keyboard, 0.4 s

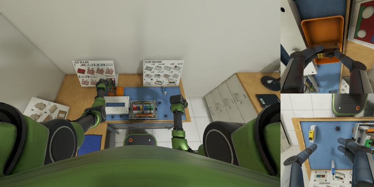R 317 848 275, 0 100 0, -100 0 -10, 54, tips 0 -36 145, 12 35 146, -12 35 147. L -283 943 533, 15 99 3, 19 -6 98, 33, tips 0 26 145, 12 -18 145, -12 -30 147. Base. Head 0 63. Camera 1027, 0 89 45, 100 0 0

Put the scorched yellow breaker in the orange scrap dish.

L> a30 f10 x15 index 0 -1 0 middle 0 -1 0
